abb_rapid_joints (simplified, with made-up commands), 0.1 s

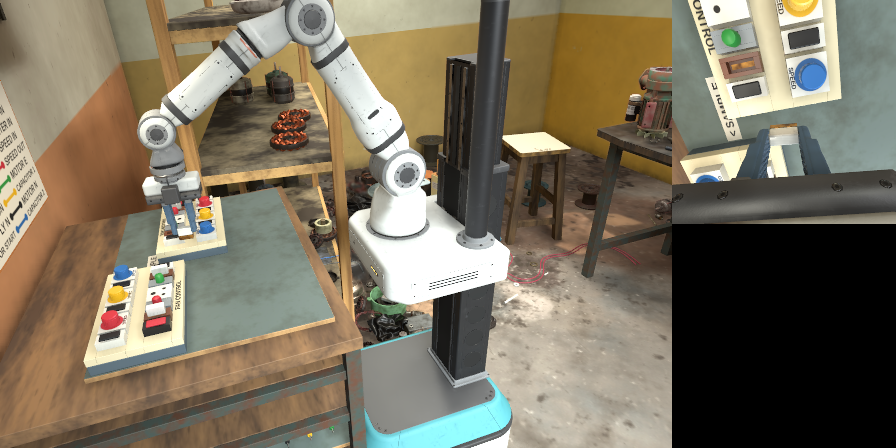R joints 0 23 101 0 56 97, 580 3 108, -1 0 -100, -99 12 1, 30. Torso joints 434. Base. Camera 485 962 566, -23 -85 -47, -95 30 -7
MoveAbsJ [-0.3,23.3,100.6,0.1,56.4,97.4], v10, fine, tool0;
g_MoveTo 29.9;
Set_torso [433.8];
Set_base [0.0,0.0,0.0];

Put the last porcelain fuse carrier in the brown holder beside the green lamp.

MoveAbsJ [5.0,26.2,96.0,-0.2,58.1,88.7], v400, fine, tool0;
g_MoveTo 20.1;
Set_base [0.2,0.0,0.0];
